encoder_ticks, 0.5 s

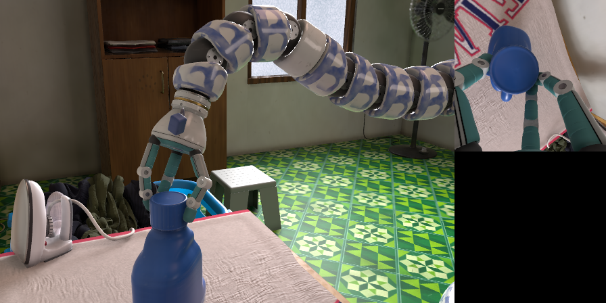R joints -23 26 15 11 23 -32 57, 1032 -73 277, 43 24 -87, 57 -82 6, 33, tips 0 -60 146, 5 6 148, -4 4 147. Torso joints 177. Camera 1183 558 557, -37 -88 -29, -92 39 0
1786,2341,2221,2172,2307,1683,2696,33,0,-60,146,5,6,148,-4,4,147,177

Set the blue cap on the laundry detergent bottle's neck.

1634,2327,2278,2186,2148,1686,3064,47,0,-16,137,-34,-19,104,34,-20,105,177
